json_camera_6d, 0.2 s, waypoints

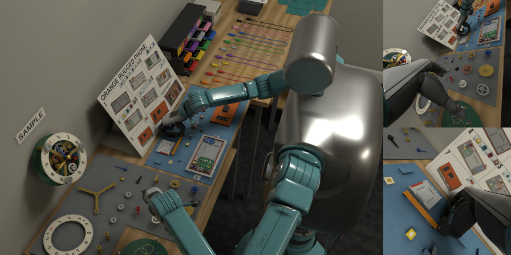R -79 32 1680, 1 68 73, -98 -13 13, 13, tips 17 27 107, 17 65 108, 6 44 69. L -100 260 1264, 1 68 73, 50 63 -59, 96, tips 15 12 123, 21 -106 124, 4 -106 125. Base. Camera 1253, -1 -68 -73
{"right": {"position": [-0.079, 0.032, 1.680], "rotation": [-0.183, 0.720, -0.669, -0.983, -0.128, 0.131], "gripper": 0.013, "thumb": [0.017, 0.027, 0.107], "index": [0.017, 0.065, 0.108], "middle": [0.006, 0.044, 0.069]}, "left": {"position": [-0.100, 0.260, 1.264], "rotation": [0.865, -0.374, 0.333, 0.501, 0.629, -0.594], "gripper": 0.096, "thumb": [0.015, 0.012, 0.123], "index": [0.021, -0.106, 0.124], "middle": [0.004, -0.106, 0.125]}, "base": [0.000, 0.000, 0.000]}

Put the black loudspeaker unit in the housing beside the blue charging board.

{"right": {"position": [-0.079, 0.032, 1.681], "rotation": [-0.183, 0.720, -0.669, -0.983, -0.128, 0.131], "gripper": 0.000, "thumb": [0.017, 0.030, 0.105], "index": [0.018, 0.061, 0.107], "middle": [0.006, 0.044, 0.067]}, "left": {"position": [-0.100, 0.260, 1.264], "rotation": [0.865, -0.374, 0.333, 0.501, 0.629, -0.594], "gripper": 0.096, "thumb": [0.015, 0.012, 0.123], "index": [0.021, -0.106, 0.124], "middle": [0.004, -0.106, 0.125]}, "base": [0.000, 0.000, 0.000]}
